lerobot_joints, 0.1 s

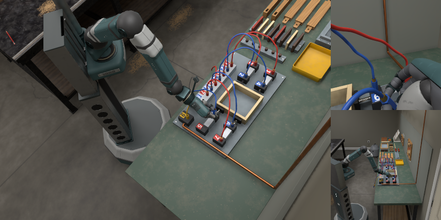R joints 47 48 114 -41 57, 513 -429 926, 72 -3 -69, 2 -100 6, 0, tips 12 35 105, 19 56 108, 7 45 62. Torso joints 694. Base. Camera 326 -1014 2100, -3 50 -87, 96 -22 -16
{"j1.pos": 46.8, "j2.pos": 48.1, "j3.pos": 113.5, "j4.pos": -40.7, "j5.pos": 57.1, "grip.pos": 0, "thumb_x.pos": 12.3, "thumb_y.pos": 35.2, "thumb_z.pos": 105.2, "index_x.pos": 19.2, "index_y.pos": 55.6, "index_z.pos": 108.2, "middle_x.pos": 6.6, "middle_y.pos": 45.0, "middle_z.pos": 62.2, "t1.pos": 694.4, "forward.pos": 0.0, "left.pos": 0.0, "turn_left.pos": 0.0}

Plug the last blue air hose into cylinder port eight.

{"j1.pos": 46.4, "j2.pos": 50.4, "j3.pos": 113.4, "j4.pos": -43.4, "j5.pos": 59.4, "grip.pos": 0, "thumb_x.pos": 21.2, "thumb_y.pos": 54.2, "thumb_z.pos": 94.2, "index_x.pos": 23.2, "index_y.pos": 35.4, "index_z.pos": 92.1, "middle_x.pos": 6.6, "middle_y.pos": 45.0, "middle_z.pos": 62.1, "t1.pos": 694.4, "forward.pos": 0.0, "left.pos": 0.0, "turn_left.pos": 0.0}
